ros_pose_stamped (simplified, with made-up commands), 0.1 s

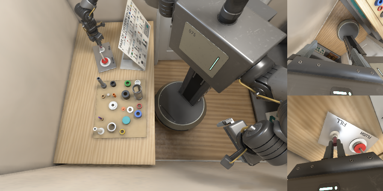R 361 -651 86, 0 0 -100, -30 95 0, 12. L 305 317 471, -11 0 -99, -23 -97 3, 110. Base. Camera 535 172 1045, -17 -29 -94, -78 63 -5
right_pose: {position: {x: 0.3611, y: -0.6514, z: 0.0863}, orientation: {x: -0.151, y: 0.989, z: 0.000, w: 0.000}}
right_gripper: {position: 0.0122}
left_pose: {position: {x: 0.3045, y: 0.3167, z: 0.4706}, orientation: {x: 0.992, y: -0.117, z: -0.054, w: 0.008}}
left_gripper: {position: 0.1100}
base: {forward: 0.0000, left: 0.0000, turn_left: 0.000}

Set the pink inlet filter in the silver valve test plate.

right_pose: {position: {x: 0.3611, y: -0.6515, z: 0.0831}, orientation: {x: -0.151, y: 0.989, z: 0.000, w: 0.001}}
right_gripper: {position: 0.0004}
left_pose: {position: {x: 0.3042, y: 0.3166, z: 0.4707}, orientation: {x: 0.992, y: -0.118, z: -0.053, w: 0.009}}
